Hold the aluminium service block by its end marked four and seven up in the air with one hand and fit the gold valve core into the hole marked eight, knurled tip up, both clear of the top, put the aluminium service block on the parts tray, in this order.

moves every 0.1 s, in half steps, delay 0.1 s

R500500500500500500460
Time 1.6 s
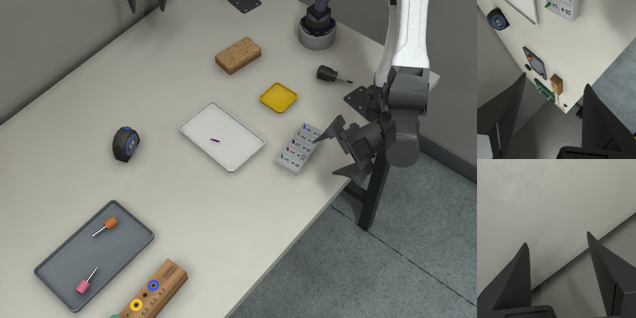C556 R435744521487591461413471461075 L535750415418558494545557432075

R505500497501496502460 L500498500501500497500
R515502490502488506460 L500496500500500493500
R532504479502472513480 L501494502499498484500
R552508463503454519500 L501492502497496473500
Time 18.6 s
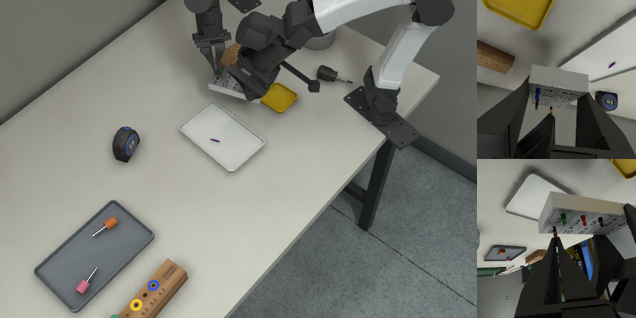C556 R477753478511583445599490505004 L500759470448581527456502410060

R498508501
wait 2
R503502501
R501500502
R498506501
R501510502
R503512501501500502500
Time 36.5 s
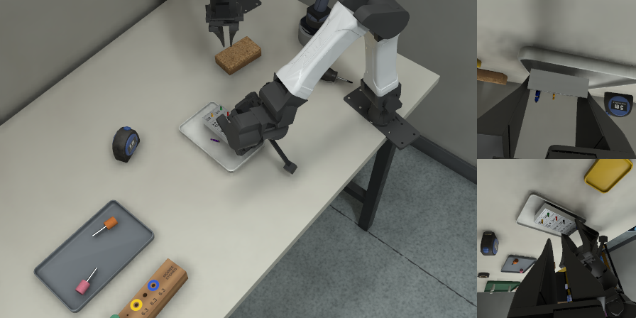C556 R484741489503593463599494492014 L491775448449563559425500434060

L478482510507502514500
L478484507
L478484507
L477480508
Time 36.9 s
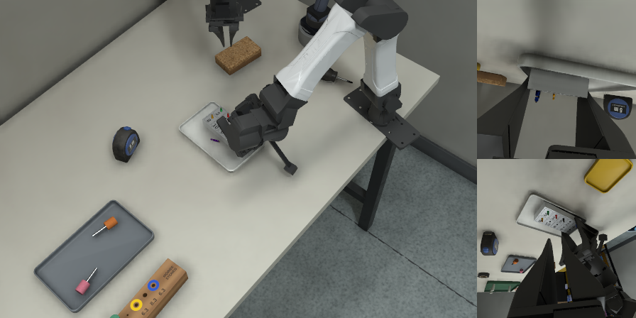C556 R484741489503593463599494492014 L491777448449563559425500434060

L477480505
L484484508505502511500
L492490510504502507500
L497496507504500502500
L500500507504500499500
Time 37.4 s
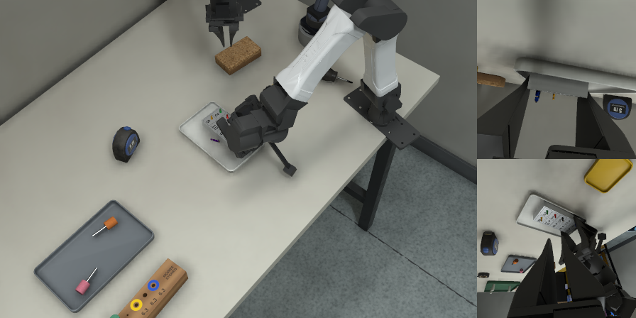C556 R484741489503593463599494492014 L490778448448562558425499434060

L501500504
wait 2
L501500509503502501510
L500500507503500501507
L502500506504500499500
hold
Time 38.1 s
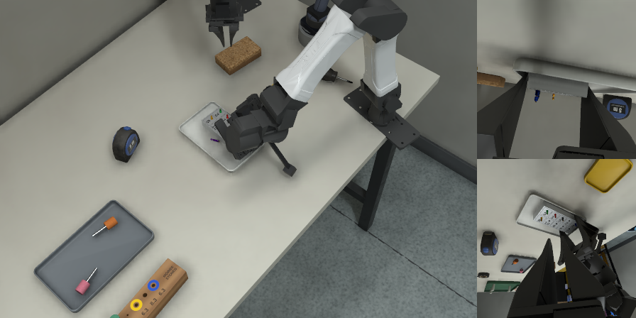C556 R484741489503593463599494492014 L490778448448562558425499434067

L504494502502500499500
L504482492497500499500
L507458486493500497500
L513430480491500494500
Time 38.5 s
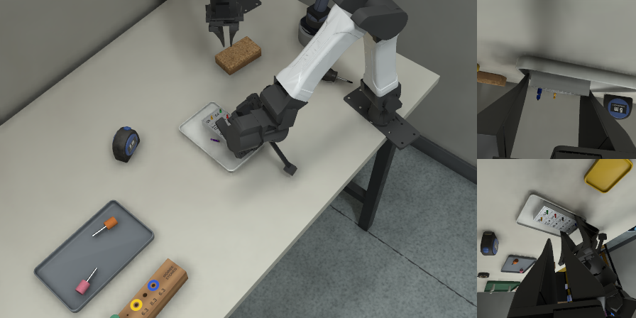C556 R484741489503593463599494492014 L491776448448563558425500434067

L516414477483500489500
L521414477476502482500
R500500500 L526426474472502475500
L527442475471500471500
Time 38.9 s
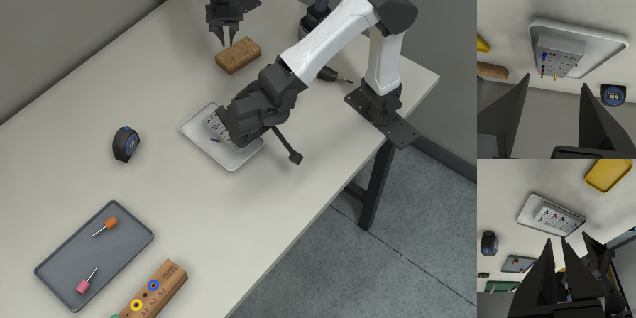C556 R484741489503593463599494492014 L494763444454572552425499434067

L525454479474500472500
L520460482477500477500
L513468487482500483500
L508480490488500489500
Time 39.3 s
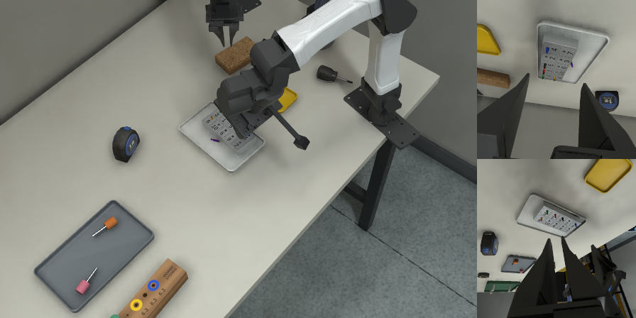C556 R484741489503593463599494492014 L497755440466585540425501434067

L506490494493500493500
hold
hold
hold
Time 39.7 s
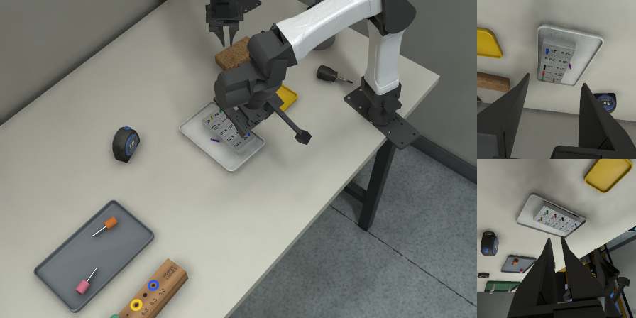C556 R484741489503593463599494492014 L499753439469588536425501434067

hold
hold
hold
hold
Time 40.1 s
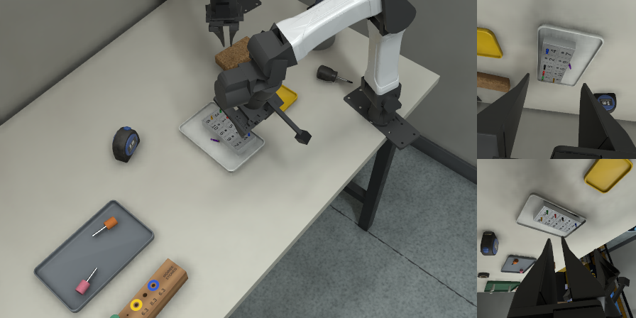C556 R484741489503593463599494492014 L499753439469588537425501434067

hold
hold
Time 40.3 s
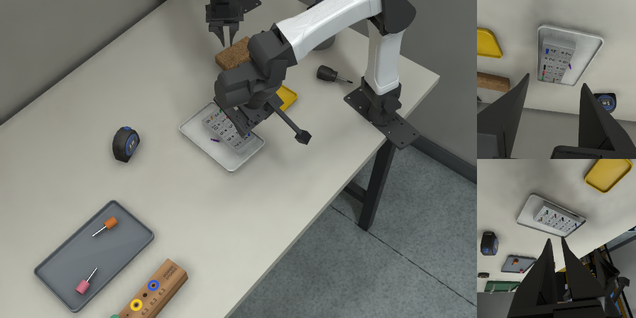C556 R484741489503593463599494492014 L499753439469588537425501434067

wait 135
L500500500
done
